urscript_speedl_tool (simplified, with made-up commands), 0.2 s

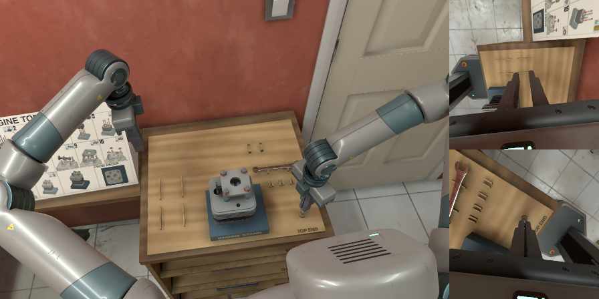R 203 936 462, 0 100 0, 49 0 -87, 2. L -267 733 561, 1 100 0, -22 0 98, 22. Base. Camera 1017, -3 81 59, 100 4 0

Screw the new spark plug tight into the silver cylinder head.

right: speedl(in_tool([-0.074, -0.027, -0.147, -0.01, 0.00, -0.90]), a=5)
right: rq_move(255)
left: speedl(in_tool([0.000, 0.000, 0.000, 0.00, 0.00, 0.00]), a=5)
left: rq_move(212)
set_base([0.000, 0.000, 0.00])
